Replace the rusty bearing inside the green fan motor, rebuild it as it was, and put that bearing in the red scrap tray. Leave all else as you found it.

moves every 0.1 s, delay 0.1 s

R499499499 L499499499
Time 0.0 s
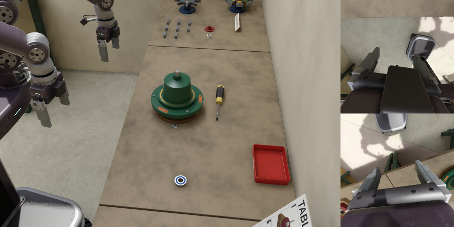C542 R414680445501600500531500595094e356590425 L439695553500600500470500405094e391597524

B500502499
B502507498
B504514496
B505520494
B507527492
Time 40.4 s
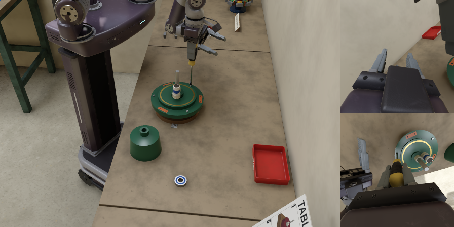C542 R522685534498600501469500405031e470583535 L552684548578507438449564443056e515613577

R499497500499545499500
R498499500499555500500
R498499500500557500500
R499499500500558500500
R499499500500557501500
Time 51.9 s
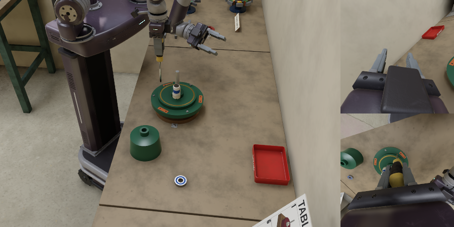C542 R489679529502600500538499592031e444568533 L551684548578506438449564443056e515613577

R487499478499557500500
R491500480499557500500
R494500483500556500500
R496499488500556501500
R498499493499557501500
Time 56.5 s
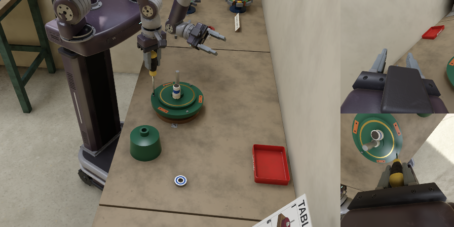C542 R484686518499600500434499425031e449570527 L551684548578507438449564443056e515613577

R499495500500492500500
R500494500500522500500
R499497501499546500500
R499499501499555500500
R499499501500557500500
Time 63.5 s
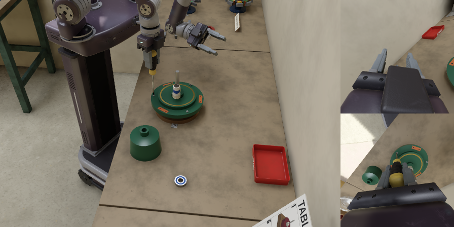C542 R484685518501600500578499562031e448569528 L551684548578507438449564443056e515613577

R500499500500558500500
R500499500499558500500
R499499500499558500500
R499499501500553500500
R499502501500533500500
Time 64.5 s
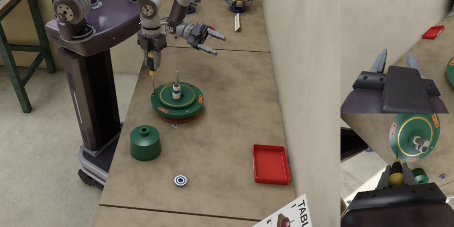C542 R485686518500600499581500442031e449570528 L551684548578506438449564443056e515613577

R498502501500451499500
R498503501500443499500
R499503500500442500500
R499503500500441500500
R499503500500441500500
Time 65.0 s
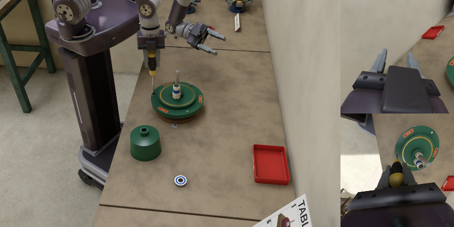C542 R484686518501600499596499527031e448569528 L551684548578506438449564443056e515613577

R499503500500441500500
R499503500500441500500
R499503500500442500500
R499503499500442499500
R499503499500441499500
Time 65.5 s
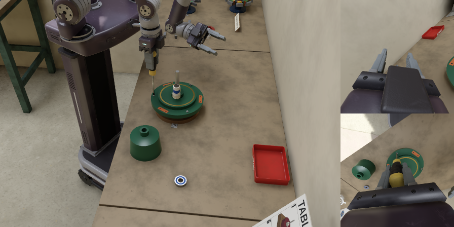C542 R484686518501600501520499598031e448570527 L551684548578506438449564443056e515613577

R499503500500441499500
R499503500499441499500
R499503500500441499500
R500503500500441499500
R500503500500441499500
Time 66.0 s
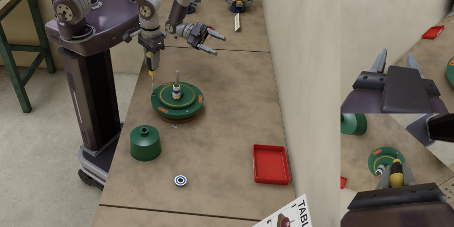C542 R484686518500600502423499563031e448570527 L551684548578506438449564443056e515613577

R500503500500441499500
R499503500500442499500
R499503500500441499500
R499503501500441499500
R500503501500441499500
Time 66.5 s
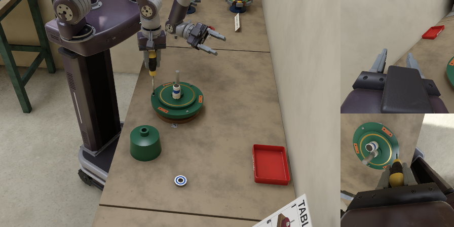C542 R484686518499600501408499460031e449570527 L551684548578506438449564443056e515613577

R499503500500445499500
R499500500501465499500
R499497500500492500500
R499496501500522500500
R499497501500545500500
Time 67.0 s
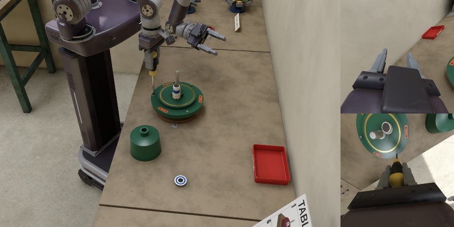C542 R484685518499600500443499418031e448570528 L552684548578507438449564443056e515613577

R499499501500555500500
R499499500499557500500
R498499500499558501500
R499499501500558500500
R499500501500557500500
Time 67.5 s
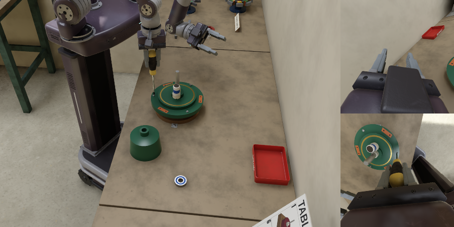C542 R484685518499600501400499508031e448569527 L551684548578507438449564443056e515613577

R499499501500557500500
R499499501500558500500
R499499501500557501500
R499499500500558501500
R499499500500558500500
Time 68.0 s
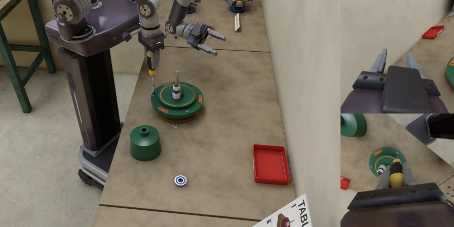C542 R484685518501600501461499592031e447569527 L551684548578507438449564443056e515613577

R499499501499557500500
R499499501499557500500
R499499501500557500500
R499499501500558500500
R499500500500557500500
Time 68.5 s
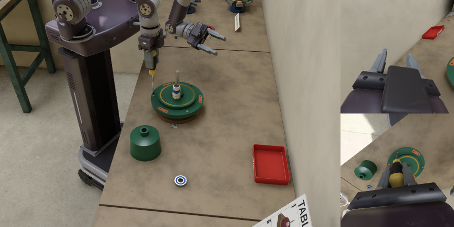C542 R484685518501600500563499578031e447569528 L551684548578507438449564443056e515613577

R500500500500558500500
R499499501500557500500
R499499501499558500500
R499499500499558500500
R499499500500554500500
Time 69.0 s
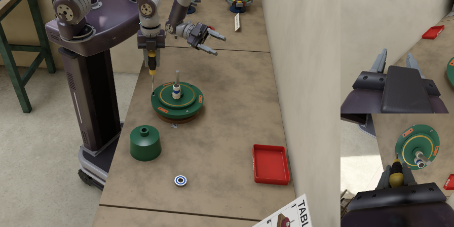C542 R484685518500600499598499479031e448569528 L551684548578507438449564443056e515613577

R499502500500533500500
R499504500
R498503501499502500500
hold
R499502500500499500500
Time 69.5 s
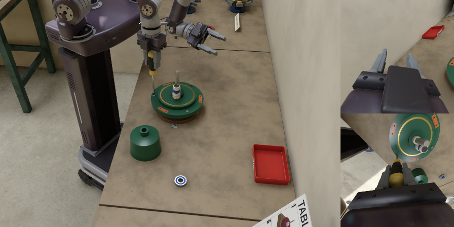C542 R484686518500600499581499442031e448570528 L551684548578506438449564443056e515613577

hold
hold
R498502500500475500500
R498503501500451500500
R498503501500442500500
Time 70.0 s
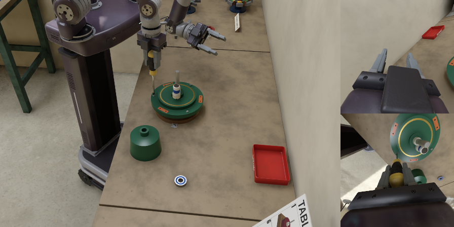C542 R484686518501600499593499464031e448570528 L551684548578506438449564443056e515613577

R498503500500441500500
R498503500500441500500
R499503500500442500500
R499503500500442500500
R499503499500442500500
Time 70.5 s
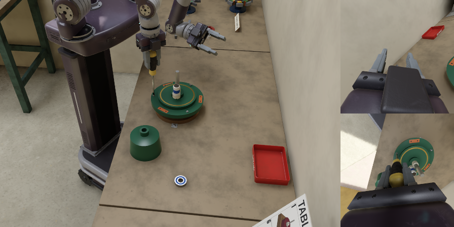C542 R484686518502600500576499565031e448569527 L551684548578506438449564443056e515613577

R499503500500440500500
R499503500499441499500
R499503500499441499500
R499503499500441499500
R499503499500441499500
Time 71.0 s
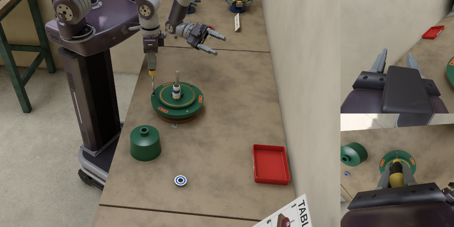C542 R484685518501600502477499597031e448570527 L551684548578506438449564443056e515613577

R499503500500441499500
R500503500499441499500
R500503500499442499500
R500503500500442499500
R500503500500442499500
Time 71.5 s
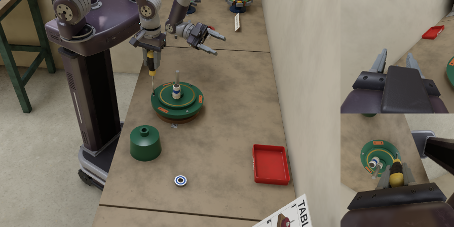C542 R484685518499600502403499524031e449570527 L551684548578506438449564443056e515613577

R499503500500441499500
R499503500500441499500
R499503501500442499500
R500503501500445499500
R499500500500466499500
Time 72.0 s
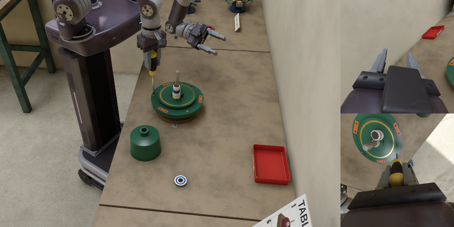C542 R484685518499600500433499426031e449570527 L551684548578506438449564443056e515613577

R499497500501491500500
R499496500500521500500
R499498501500545500500
R498499501500555500500
R498499501499558500500
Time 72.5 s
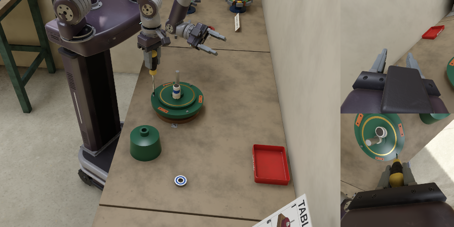C542 R484685518499600501416500446031e448570527 L551684548578507438449564443056e515613577

R499499501499557500500
R500499500500557500500
R499499500500558501500
R499499501500557501500
R499499501500558500500
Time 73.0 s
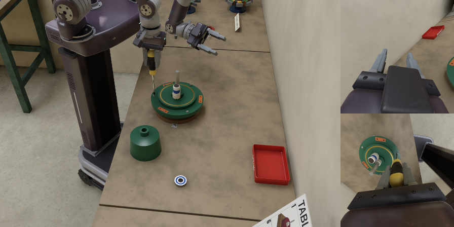C542 R484685518500600501413499549031e448569527 L551684548578507438449564443056e515613577

R499499501500558500500
R499499501500558500500
R499500501499557500500
R499500501500557500500
R499499501500557500500
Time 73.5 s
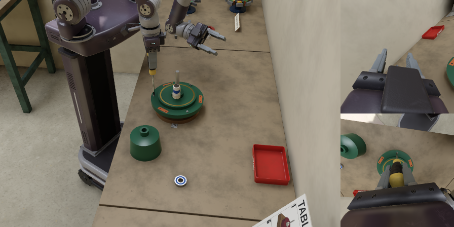C542 R484685518501600501503499600031e447569528 L551684548578507438449564443056e515613577

R499499500500558500500
R499499500500557500500
R499499501500557500500
R499499501500558500500
R499499500500558500500
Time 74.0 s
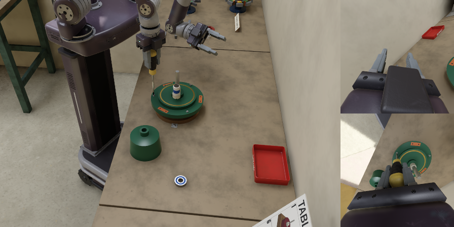C542 R484685518501600500590499543031e447569528 L551684548578507438449564443056e515613577

R500499500499557500500
R500499500499557500500
R499499501500554500500
R499502501500534500500
R499504500500512500500
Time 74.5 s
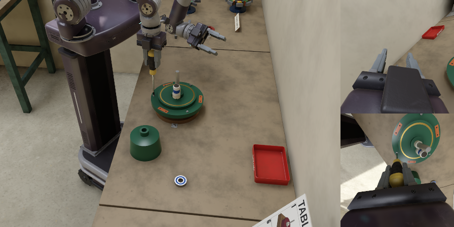C542 R484685518500600499584499446031e448569528 L551684548578507438449564443056e515613577

hold
R498502500
hold
hold
R499502500500475500500
R499503501500451500500
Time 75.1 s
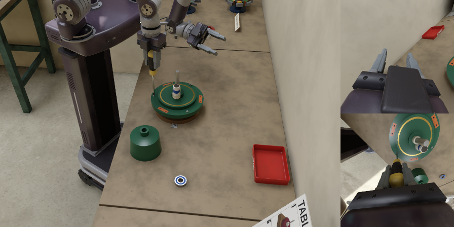C542 R484685518500600499584499446031e448570528 L551684548578506438449564443056e515613577

R498503501500442500500
R498503500500441500500
R498503500500441500500
R498503500500441500500
R498503499500441500500
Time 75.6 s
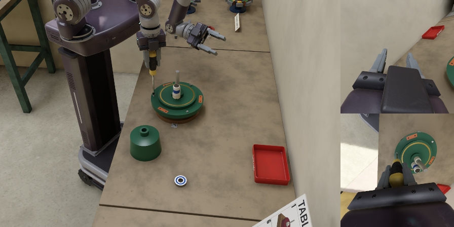C542 R484685518502600500588499548031e448569528 L551684548578506438449564443056e515613577

R499503499500441500500
R499503500499441500500
R499503500499442499500
R499503499500441499500
R499503499500441500500
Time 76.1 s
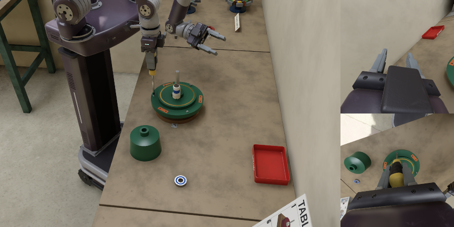C542 R484685518501600501498499600031e448570527 L551684548578506438449564443056e515613577

R499503500499442499500
R499503500499441499500
R499503500500441499500
R500503499500441499500
R500503500500441499500
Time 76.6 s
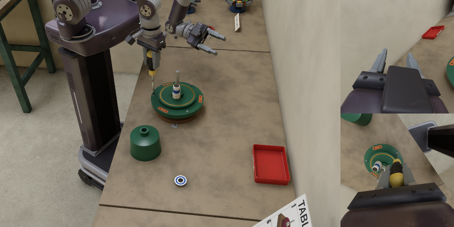C542 R484685518500600502411499545031e448570527 L551684548578506438449564443056e515613577

R500503500500442499500
R499503500500441499500
R499503500500441499500
R499503501500441499500
R499503501500445499500
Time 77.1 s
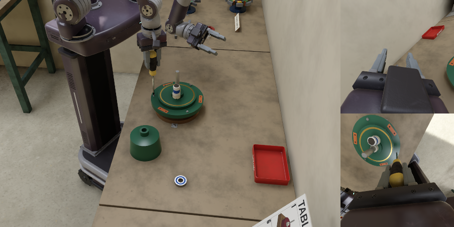C542 R484685518499600501419499441031e449570527 L551684548578506438449564443056e515613577

R499500500500466499500
R499497500500491500500
R499496500500521500500
R499498500500545500500
R499499501500556500500
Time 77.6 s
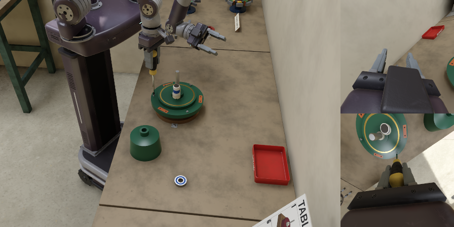C542 R484685517499600500430500429031e448570527 L552684548578507438449564443056e515613577

R499499501500557500500
R499499501500557500500
R499499500500557501500
R499499500499557501500
R499499501499557500500
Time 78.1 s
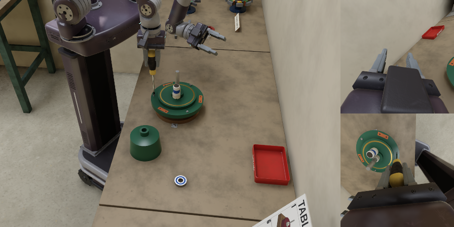C542 R484684517500600502404499529031e448569527 L551684548578507438449564443056e515613577

R499499501500557500500
R498499501500557500500
R498500501500558500500
R499500501500558500500
R500499501500557500500
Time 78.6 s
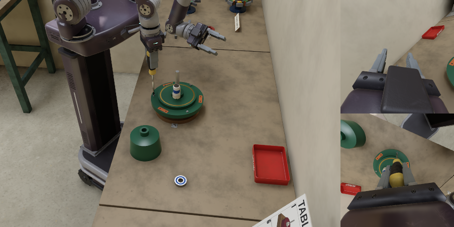C542 R484685518501600501482499598031e447569527 L551684548578507438449564443056e515613577

R500499501500557500500
R499499501500558500500
R499499500500558500500
R499499500500557500500
R499499500500557500500
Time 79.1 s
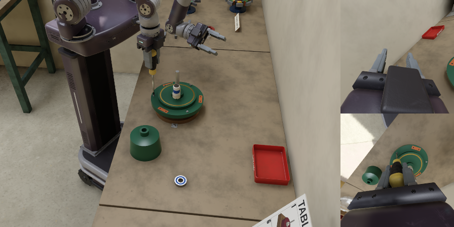C542 R484685518502600500579499561031e447569528 L551684548578507438449564443056e515613577

R499499501500557500500
R500499501499558500500
R500499500499558500500
R499499500500554500500
R498502501500533500500
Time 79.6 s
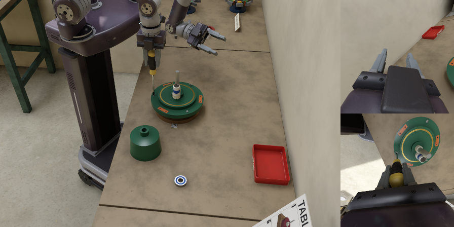C542 R485685518500600499591499459031e448569528 L551684548578507438449564443056e515613577

R499504501500511500500
R499503500
hold
hold
R498502500500475500500
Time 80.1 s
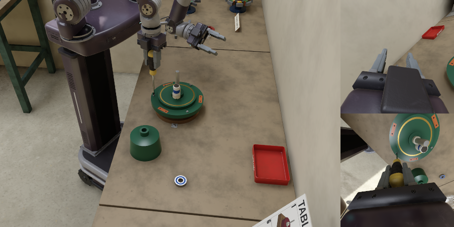C542 R485685518500600499582499442031e448570528 L551684548578506438449564443056e515613577

R498502500500450500500
R498503500500441500500
R498503500500441500500
R498503500500440500500
R499503500500440500500
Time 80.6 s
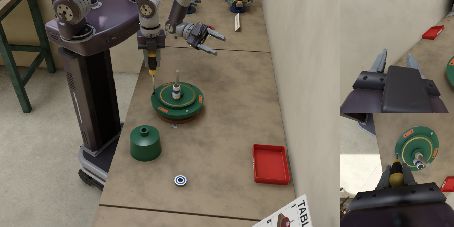C542 R484685518502600500596499530031e448569528 L551684548578506438449564443056e515613577

R499503500499440500500
R499503500499439500500
R499503499500440500500
R499503499500440499500
R498503499500440499500
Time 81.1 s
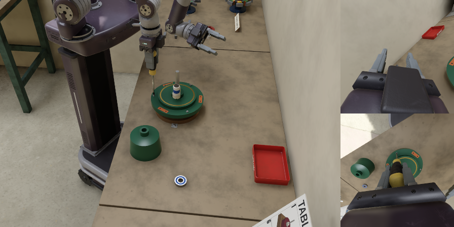C542 R484685518501600501516498599031e448569527 L551684548578506438449564443056e515613577

R499503500499440499500
R499503500499439499500
R499503500500440499500
R500503499500440499500
R500503499500440499500
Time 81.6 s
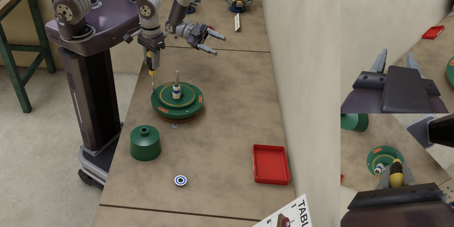C542 R484685518500600502418499557031e448570527 L551684548578506438449564443056e515613577

R500503500500440499500
R499503500500440499500
R499503500500440499500
R499501501500444499500
R499494501500465499500
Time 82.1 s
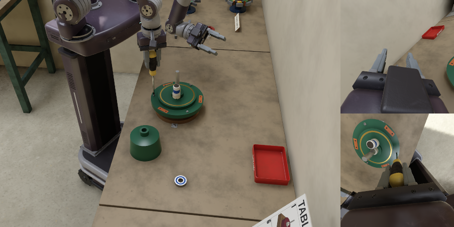C542 R484685518499600501412499452031e448570527 L551684548578506438449564443056e515613577

R499486500500490500500
R499483497500520500500
R499486495500543500500
R498492490500553500500
R499497485499555500500
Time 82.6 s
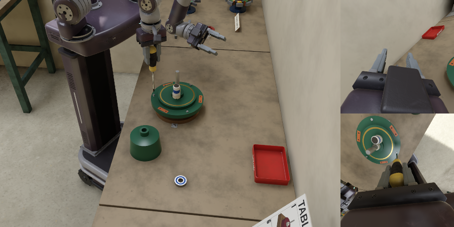C542 R484679516500600501404500473031e444567527 L551684548578506438449564443056e515613577

R502499480500555501500
R504500477500554501500
R508500475499555500500
R512499475499555500500
R516499476499555500500
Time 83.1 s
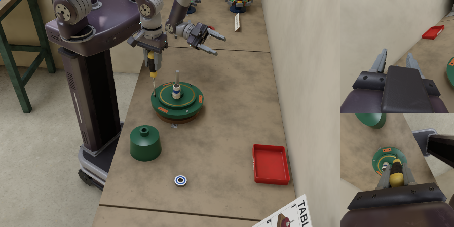C542 R487679504501600502429499570031e447569521 L551684548578507438449564443056e515613577

R521499477499555500500
R525499481499555500500
R528500484499556500500
R529499489500556500500
R529499494500555499500
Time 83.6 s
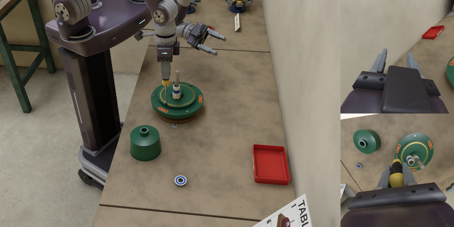C542 R501679493501600501525499597031e456575515 L551684548578507438449564443056e515613577

R527499498499555499500
R524499502499555500500
R521499504499555500500
R517499505500555499500
R512499504500555499500
